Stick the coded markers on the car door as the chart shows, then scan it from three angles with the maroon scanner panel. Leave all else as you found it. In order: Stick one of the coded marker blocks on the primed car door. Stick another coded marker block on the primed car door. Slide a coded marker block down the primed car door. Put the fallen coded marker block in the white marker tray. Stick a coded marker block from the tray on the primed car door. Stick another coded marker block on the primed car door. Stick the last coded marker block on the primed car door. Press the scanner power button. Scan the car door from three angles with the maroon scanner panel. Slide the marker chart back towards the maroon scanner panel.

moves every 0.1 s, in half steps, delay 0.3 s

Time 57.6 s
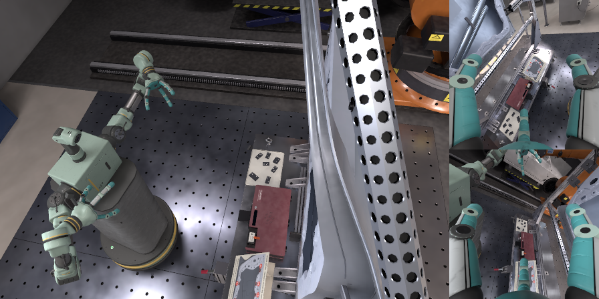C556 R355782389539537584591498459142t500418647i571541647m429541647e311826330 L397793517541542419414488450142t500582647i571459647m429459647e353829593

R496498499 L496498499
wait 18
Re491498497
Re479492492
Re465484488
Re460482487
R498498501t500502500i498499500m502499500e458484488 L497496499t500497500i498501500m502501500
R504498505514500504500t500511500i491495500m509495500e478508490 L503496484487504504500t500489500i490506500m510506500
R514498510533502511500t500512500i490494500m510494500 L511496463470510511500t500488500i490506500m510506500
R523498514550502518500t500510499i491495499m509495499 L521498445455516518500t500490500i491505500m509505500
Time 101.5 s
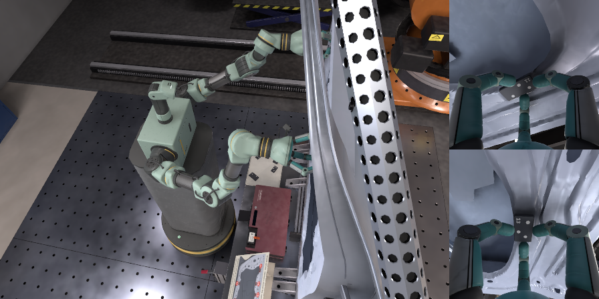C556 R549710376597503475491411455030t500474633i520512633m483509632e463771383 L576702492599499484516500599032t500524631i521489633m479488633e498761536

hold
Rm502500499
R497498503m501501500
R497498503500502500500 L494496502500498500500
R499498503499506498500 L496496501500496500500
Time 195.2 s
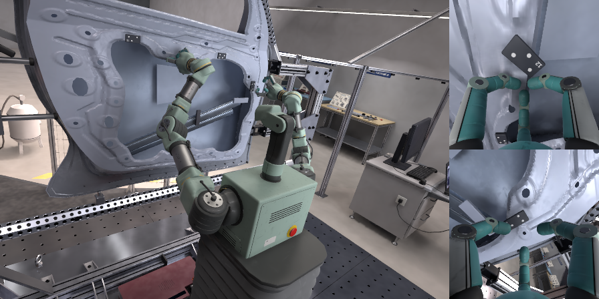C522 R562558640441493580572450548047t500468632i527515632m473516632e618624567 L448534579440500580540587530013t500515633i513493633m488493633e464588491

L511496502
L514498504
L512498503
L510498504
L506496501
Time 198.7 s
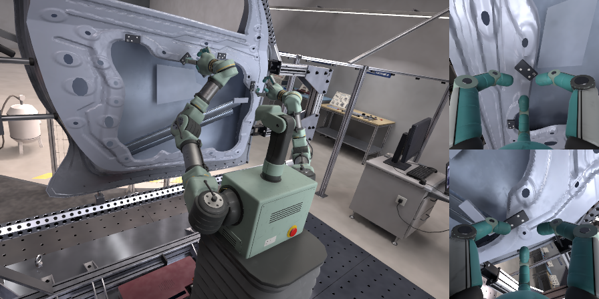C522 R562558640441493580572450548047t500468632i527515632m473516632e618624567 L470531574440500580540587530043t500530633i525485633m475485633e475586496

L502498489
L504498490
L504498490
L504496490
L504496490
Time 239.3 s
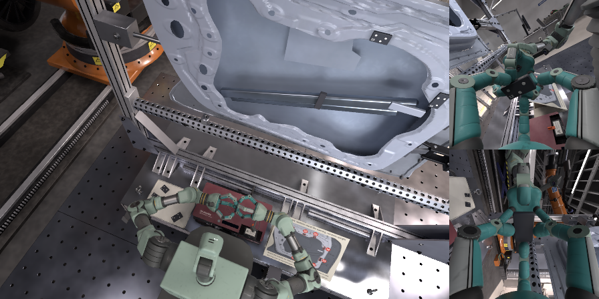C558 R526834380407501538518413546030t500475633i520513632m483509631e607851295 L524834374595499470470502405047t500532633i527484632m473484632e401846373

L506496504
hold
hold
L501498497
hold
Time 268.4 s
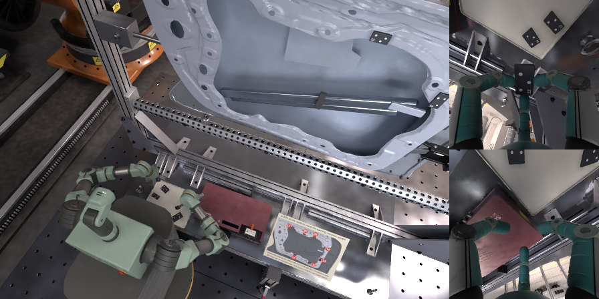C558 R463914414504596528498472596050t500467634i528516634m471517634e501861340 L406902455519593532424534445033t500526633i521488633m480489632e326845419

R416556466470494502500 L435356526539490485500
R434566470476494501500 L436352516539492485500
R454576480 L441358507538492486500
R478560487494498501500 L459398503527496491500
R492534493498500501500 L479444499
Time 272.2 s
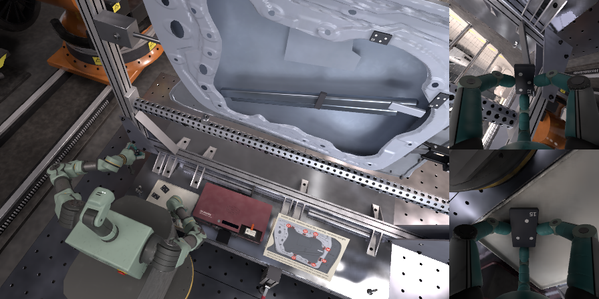C558 R439954404500600500493500600045t500469633i526515632m474515632e474870348 L385854466529564571440570461033t500526633i521488633m479488633e299828416

R500454500e521492503
R502432499
R508400503502500499500
R521376510504496500500
R550374524515488499500
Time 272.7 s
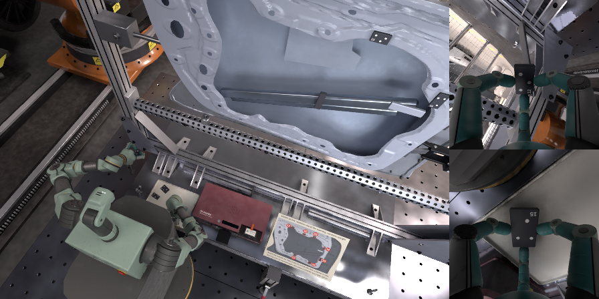C558 R439950404500600500493500600044t500469632i526515633m474515632e475870347 L385854466529564571440570461033t500526633i521488633m479488633e299828416

R580384539523480497500 L501496497
R603396545530474494500
R608398547533474490500
R610396541534474488500
R607394536532474484500
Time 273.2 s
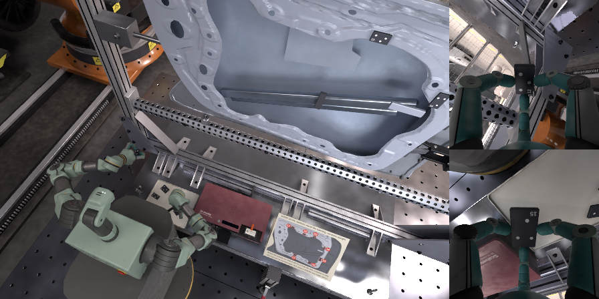C558 R447927408501600509485491599044t500469632i526515633m474515632e487865347 L385854466529564571441570461033t500526633i521488633m479488633e299828416

R606390530533474481500
R604386524531474478500
R600382517532476475500
R597378514530476471500
R592376506530476470500
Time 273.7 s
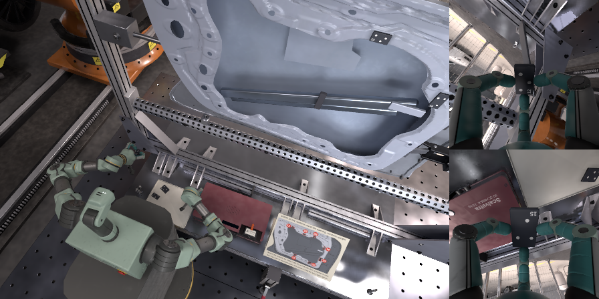C558 R472903418507593535463470588044t500469632i526515633m474515632e510853341 L385854466529564571440570461033t500526633i521488633m479488633e299828416

R588372501529478468500
R584368494530478465500
R580366489528478462500
R574364483527478460500
R566370480524482459500
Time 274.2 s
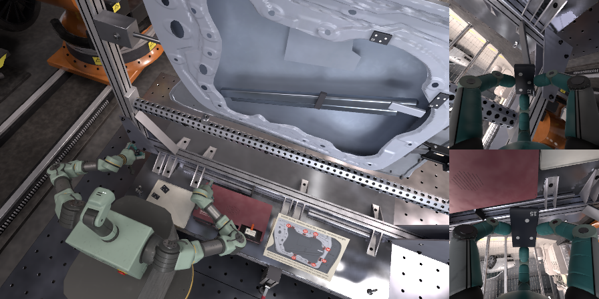C558 R490880420517582554444463574044t500469632i526515633m474515632e522843335 L385854466529564571440570461033t500526633i521488633m479488633e299828416

R545404482519488471500
Ri497496498
R507482496
hold
hold
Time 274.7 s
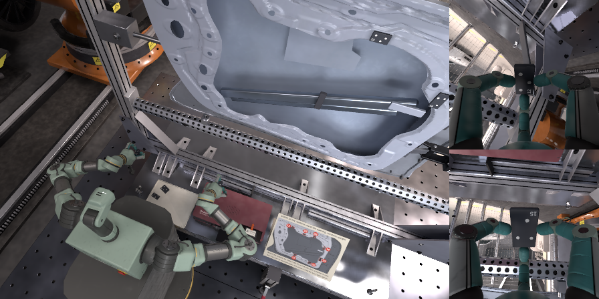C558 R503855417528565570426468559044t500469632i526515633m474515632e532829325 L385854466529564571440570461033t500526633i521488633m479488633e299828416

hold
B500498500
B500491500
B500480500
B500469500
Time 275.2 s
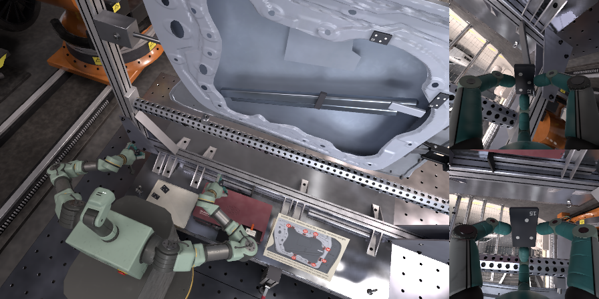C558 R504854417529564571426469559044t500469633i527515633m475514632e533828324 L385854466529564571440570461033t500526633i521488633m479488633e299828416

B501459500
B501450501
B501442501
B500435501
B500430500
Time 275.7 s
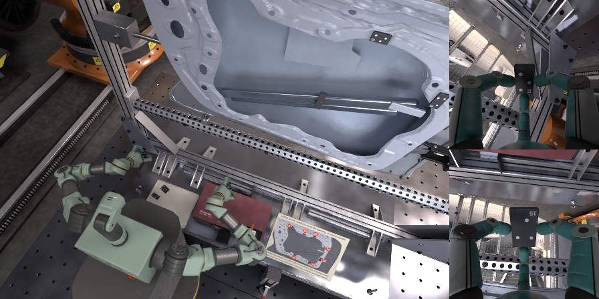C558 R516854412529565571426469559044t500469633i527515633m475514632e543828320 L397854461530564571441570461033t500526633i521488633m479488633e309828412

B501427500
B501425500
B501425501
B500427501
B501431500
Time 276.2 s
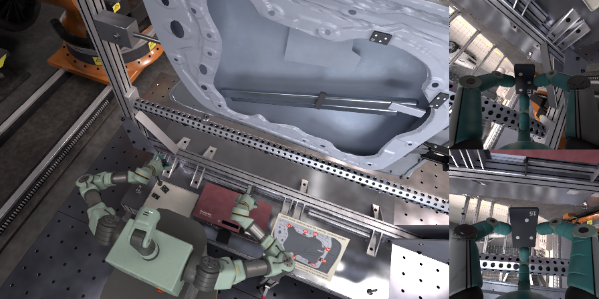C558 R547854400529564571426469559044t500469633i527515633m475514632e573828308 L428854449529564571441570461033t500526633i521488633m479488633e339828400

B501436500
B501442500
B500450501
B500460500
B500470500
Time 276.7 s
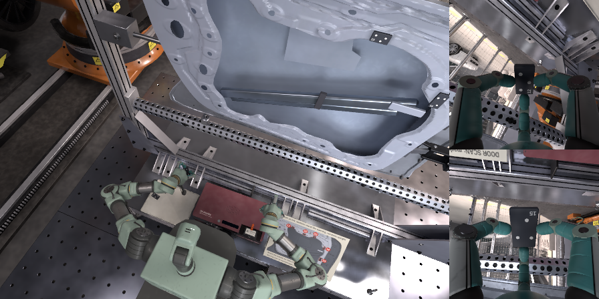C558 R579854388528565571425468559044t500469633i527515633m475514632e605828296 L460854436529564571440570461033t500526633i521488633m479488633e372828387

Rm501499500 B500481500
B500491501
R496496500499500498500
hold
hold
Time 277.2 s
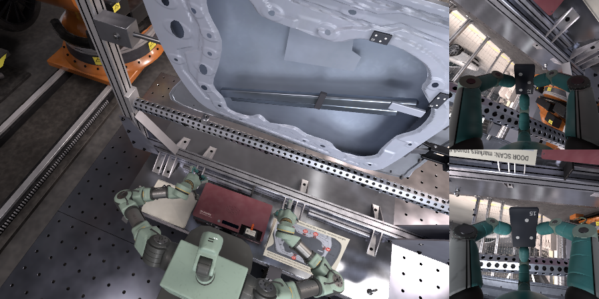C558 R594854382528565571425468559044t500469633i527515633m474514632e623828289 L475854430529564571440570460033t500526633i521488633m479488633e389828380

hold
hold
R501498497
hold
hold
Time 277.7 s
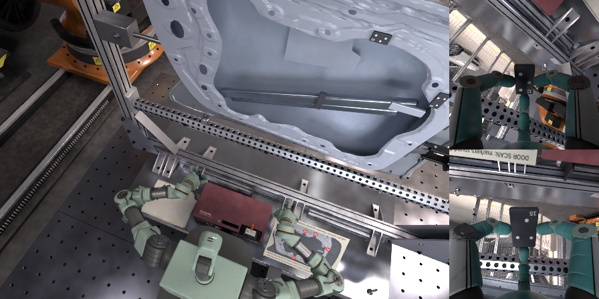C558 R594854382529565571425469559045t500469633i526515633m474514633e623828289 L475854430529564571441570460033t500526633i521488633m479488633e389828379

R499494498 L499496498
R499490498e499494503 L499490498e503494501
R499480498e499484503 L499480498m501502499e503484501
R499470498e499472503 L499468498e503472501
R499458498e499462503 L499460498e503462501
R499450498e499454503 L499450498e503454501
R499442498e499448503 L499442498t500497498i497504498m501499499e503448501
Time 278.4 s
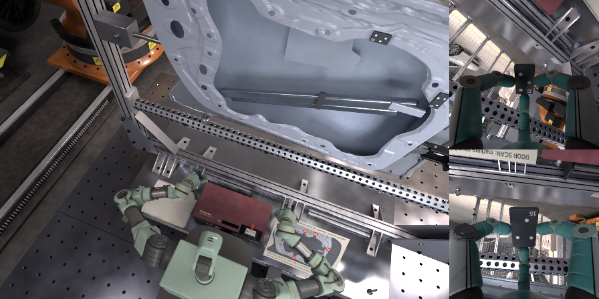C558 R594852382529565571425469559045t500469633i526515633m474514633e623828289 L475852430529564571441570460033t500526633i521488633m479489633e389827379

R499434498e500442504 L499432498e504442503
R499430498e501440506 L501432497m501499500e503440505
R499438498e500444504 L501438497e504444503
R499442498e499446503 L499442498e503446501
R499446498e498446501 L499444498t500497499m501501499e503446501
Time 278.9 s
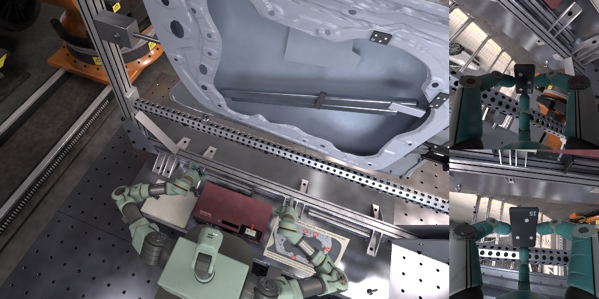C558 R594841382529565571425469559045t500469633i526515633m474514633e623818289 L475841430529564571441570460032t500526633i521488633m480489632e389818380

R499442498e499446503 L499442498e503446501
R499446498e499448503 L499446498e503448501
R499444498e499448503 L499444498e503448501
R499446498e499448503 L499446498e503448501
R499446498e499448503 L499446498e503448501
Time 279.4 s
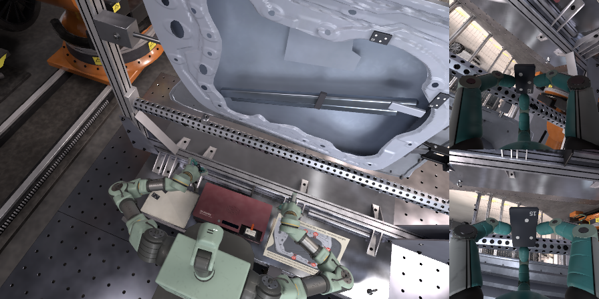C558 R594829382529565571425469559045t500469633i526515633m474514633e623806290 L475829430529565571441570460032t500526633i521488633m480489632e389806380

R499444498e499448503 L499444498e503448501
R499444498e499448503 L499444498e503448501
R499444498e498448501 L499444498e503448501
R499444498e499448503 L499442498e503448501
R499444498e499448503 L499444498e503448501
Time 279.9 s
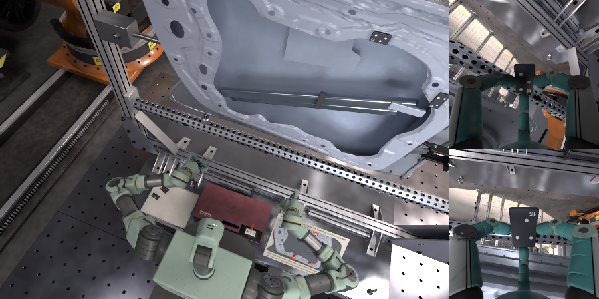C558 R594817382529565571425469559045t500469633i526515633m474514633e623793290 L475817430529564571441570460032t500526633i521488633m480489631e389793380

R499446498e499448503 L499446498e503450501
R499444498e499448503 L501444497e504448503
R499446498e498448501 L499446498e503448501
R499442498e498446501 L501444497e503446501
R499440498e499444503 L499440498e503444501
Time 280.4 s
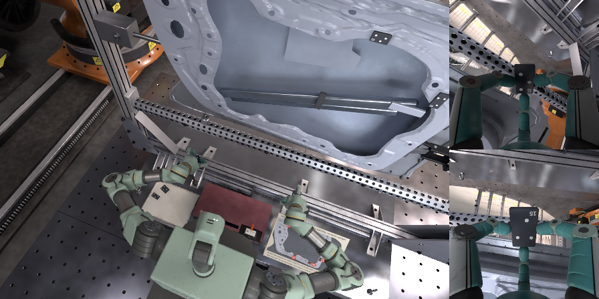C558 R594808382529565571425469559045t500469633i526515633m474514633e623784290 L475807430529564571441570460032t500526633i521488633m480489631e389784380

R499440498e499444503 L499440498e503444501
R499440498e499444503 L499440498e504444503
R498444496e498446501 L499444498e503446501
R498442496e499446503 L499442498m500500501e503446501
R498442496e499446503 L499442498e503446501
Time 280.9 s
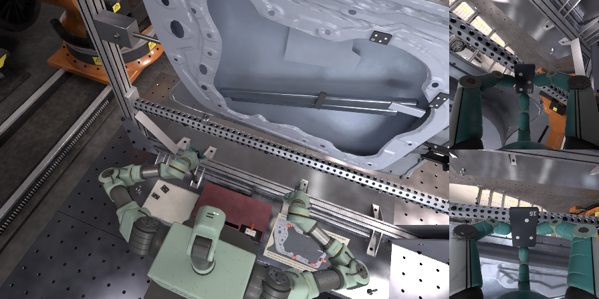C558 R594796382529565571425469559045t500469633i526515633m474514633e623773290 L475796430529564571441570460032t500526633i521488633m480489631e389772380

R499442498e499446503 L499442498m502501499e503446501
R499444498e499446503 L501442497e503446501
R499448498e498448501 L501448497m500500499e502448499
R499456498e496452497 L501456497e503452496
R499466498e497464499 L499468498e501464497
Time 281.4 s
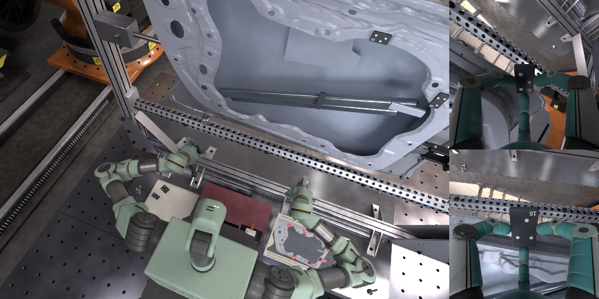C558 R594784382529565571425469559045t500469633i526515633m474514633e623761290 L475784430529564571441570460032t500526633i521488633m480489632e389761380

R499478498e498476501 L498478496i497503498m501500500e502478499
hold
hold
hold
hold
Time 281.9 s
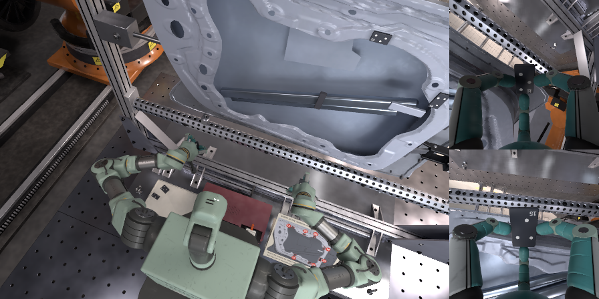C558 R594778382529565571425469559045t500469633i526515633m474514633e623752289 L475777430529565571441570460032t500526633i521488633m480489632e389752379

hold
R529488504504502504500 L521460530505492488500
R559484511511504508500 L544422556511484477500
R585476514514506511500 L561382559516476465500
R593474512518506509500 L560362535518474460500
R591464504519504506500 L552348501517476458500
R585458491520504504500 L545342478516478456500
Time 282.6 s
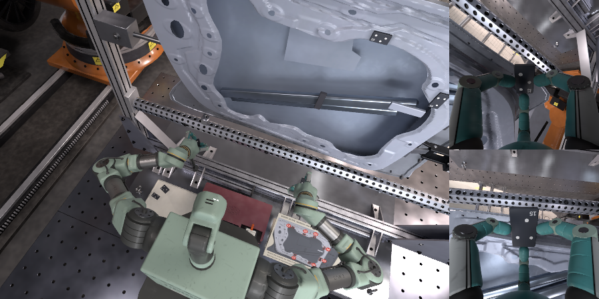C558 R597776383528564572426467559045t500469633i526515633m474514633e624750287 L477773434530561573446574460032t500526633i521488633m480489632e392752381

R577450480521504501500 L541340466515480459500
R572448469522504500500 L542342463512482461500e596462555
R570446465521504498500 L547344465511484463500e606444557
R570442465522502496500 L551346468509488464500
R567440469521502494500 L556346468510490466500
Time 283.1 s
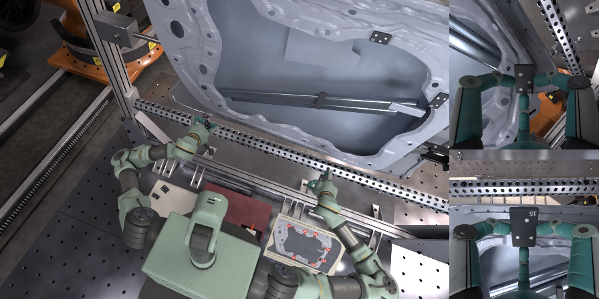C558 R616770384528556578430456556045t500469633i526515633m474514633e628743274 L489743437532544584476590462032t500526633i521488633m480489632e408751391

R566438471521502494500 L558346469508490467500t500496498i498503499m501502500e592380546
R564434475521502494500 L561346470507492470500e562336539
R564432477521502492500e497470472 L561348470508494471500e544314525
R563430478521502489500e498458465 L564350471506496472500e542320508
R560430481521502489500 L565352470506498472500i497504498m502501498e554348496
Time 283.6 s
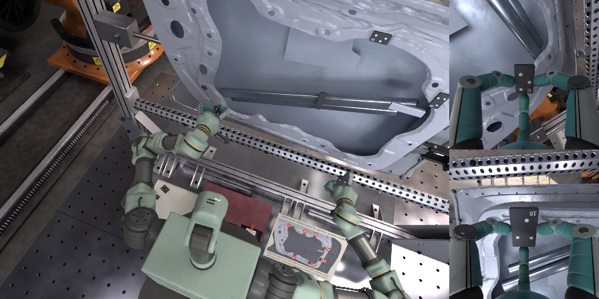C558 R631758378531542585430449550045t500469633i526515633m474514633e630732259 L500711430533529590503595468032t500526633i521488633m480489632e430736402

R561428483521502489500 L571352472506498472500e572378489
R561428488519502488500 L576354473505500475500i496504498e589406482
R561430492519502488500 L581360475506500477500
R559428497520502486500 L584360476507502479500
R558426505520502486500 L587362477507502479500
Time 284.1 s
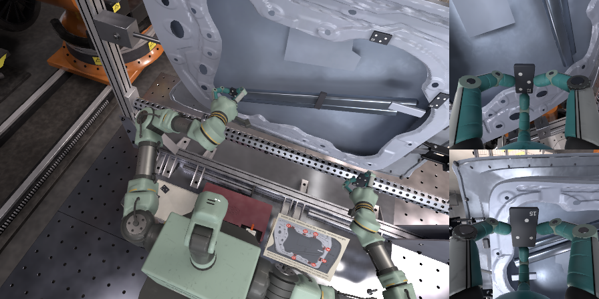C558 R644744374534527590427447543045t500469633i526515633m474514633e630722251 L514680425535518592523593473032t500525633i521488633m480489632e440700404

R557428512518500487500 L589364480508502480500
R556432523518500487500 L594368487509502482500
R556438532516500488500 L598374496510502484500
R548452543513502489500 L603384514510504484500
R538468550 L601398532509504487500
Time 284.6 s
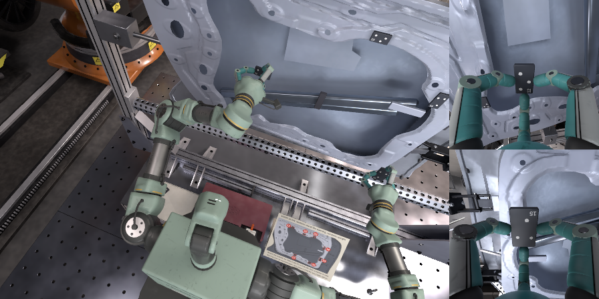C558 R658730374537511592423448537045t500469633i526515633m474514633e630720250 L533651421537509592537590476032t500525633i521488633m480490631e461684398

R528484556 L586428560508504489500
R520490555 L562458574i496505497
R511494539 L531482563
L509494536
hold
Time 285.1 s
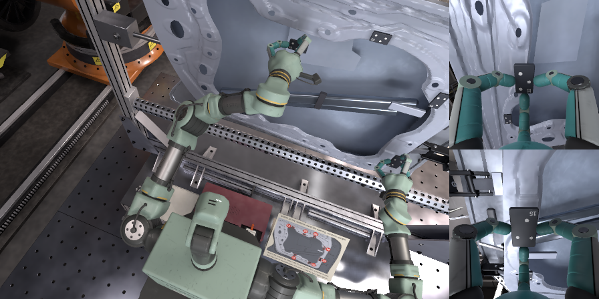C558 R668721383538502592420450534045t500469633i526515633m474514633e631726260 L555629425539501592546587480032t500525633i521488633m480490631e478671385

L493498499502500499500
hold
hold
hold
hold
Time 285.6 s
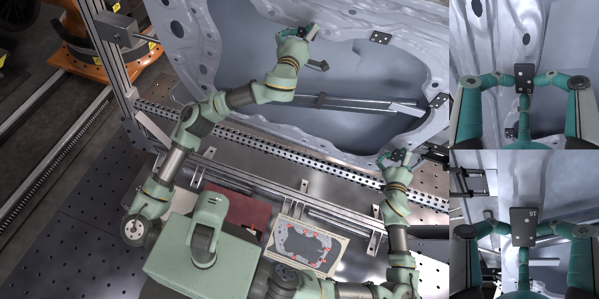C558 R670721389538502592420450534045t500469633i526515633m474514633e632728265 L559626433539499592547586481032t500525633i521488633m481490631e481670384

R494496501 L492500502
R493496499
R492496497 L490500498
hold
hold
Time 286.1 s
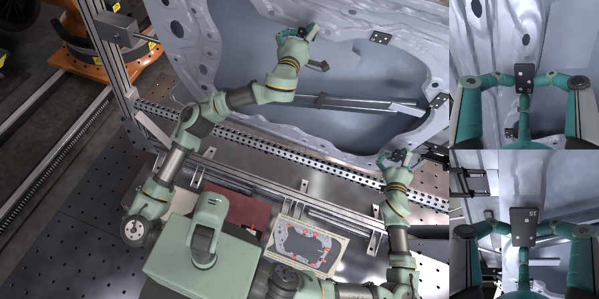C558 R670721389538502592420450534045t500469633i526515633m474514633e632728265 L560627433539499592547586481032t500525633i521488633m481490631e481671384

hold
R503498514498502501500 L502498513502498499500
R508498530 L506498526502494499500
R511498539500500500500 L511498535502492499500
R509498536502498499500 L510496533498490501500
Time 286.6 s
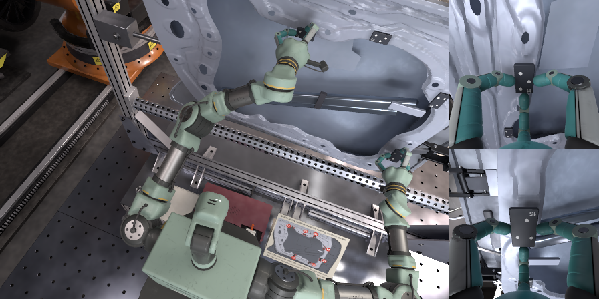C558 R670721389538502592420450534045t500469633i526515633m474514633e632728265 L559627433539499592547586481032t500525633i521488633m481490631e480671384

R504498522504496498500 L505496520
L498496505
hold
hold
hold
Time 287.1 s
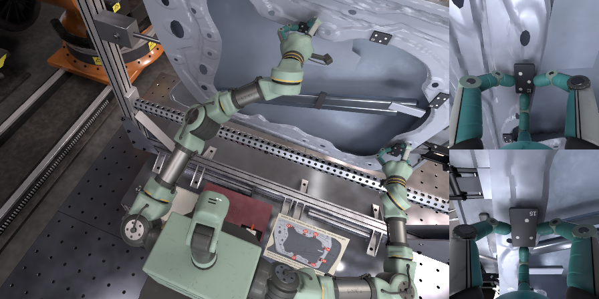C558 R673721396537502593420450533045t500469633i526515633m474514633e632729272 L562627440534500594548586483032t500525633i521488633m481490631e485670381

hold
hold
hold
L496496496
hold
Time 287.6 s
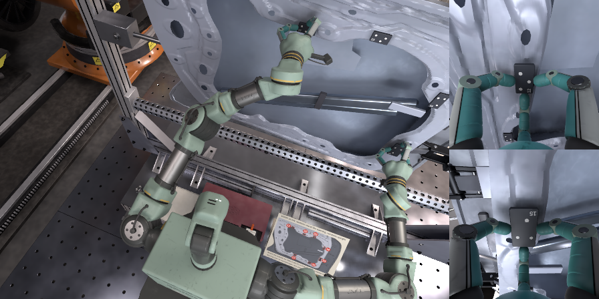C558 R672721395537501593420450533045t500469633i526515633m474514633e632729273 L561627440534499594548586483032t500525633i521488633m481490631e485670381

hold
hold
hold
hold
R496496500498504501500m501498499 L497498504
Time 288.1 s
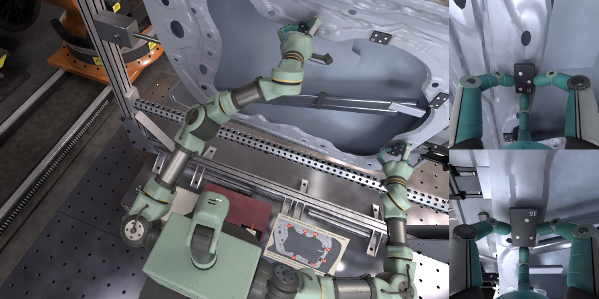C558 R672721395537501593420450533045t500469633i526515633m474514633e632729273 L561627439534499594548586483032t500525633i521488633m481490631e485670381

R496496502496506502500 L501498511
R496496502498504501500 L502498513i495505496
R496496502502498499500 L500498513
hold
hold
hold
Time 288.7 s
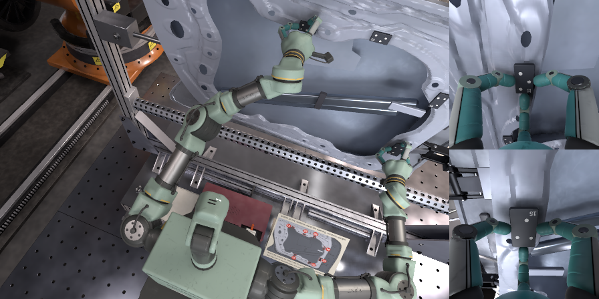C558 R673721396539503592421450535044t500469633i526515632m474514632e632729273 L562627441534499594548586483032t500525633i521488633m481490631e485669380

hold
R496498500498502501500 L494498496
R496498500496504502500 L492498493
R496496502
R497496499500500500500
R496496497502498499500
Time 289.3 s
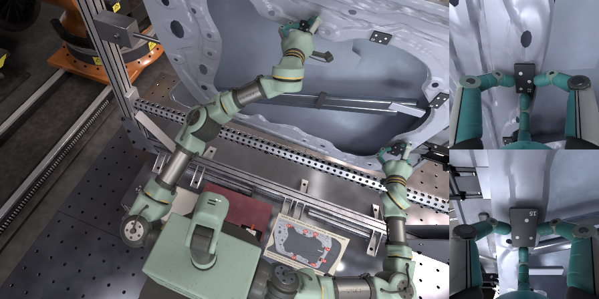C558 R673721396538502592420450534044t500469633i526515632m474514632e632729274 L562627442534499594548586483032t500526633i521488633m481490631e486669380

hold
R496496497
L496498496
hold
hold
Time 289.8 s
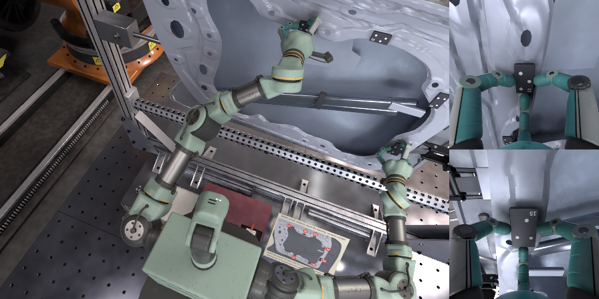C558 R673721396538502592420450534044t500469633i526515632m474514632e632729274 L562627441534499594548586483032t500526633i521488633m481490631e485670380

hold
hold
R494494496 L493496495
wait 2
Rt500504498m501500499
hold
Li496505497m502500500
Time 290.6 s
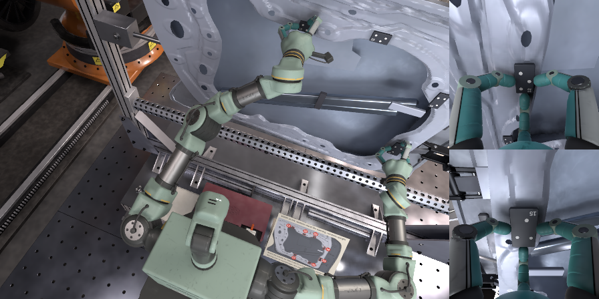C558 R673721396538502592420450534044t500469633i526515632m474514632e632729274 L562627441534499594548586483032t500526633i521488633m481490631e485670380

hold
L494498496
R495496498498502501500 L492498493
R497496499 L491498487
R497496499500498500500 L488498481
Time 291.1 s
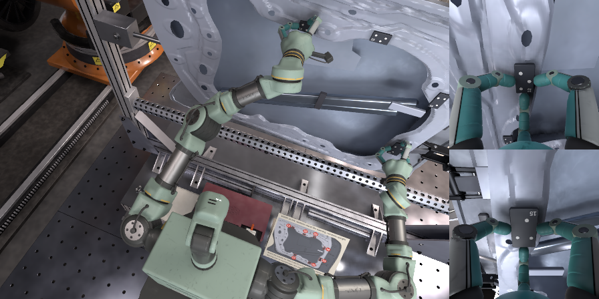C558 R673721396538502592420450534045t500469632i526515632m474514632e632729274 L562627441534499594548586483032t500526633i521488633m481489632e485670380

R497498499 L484498472e494498505
L480498465
L482498464
L485498474
hold
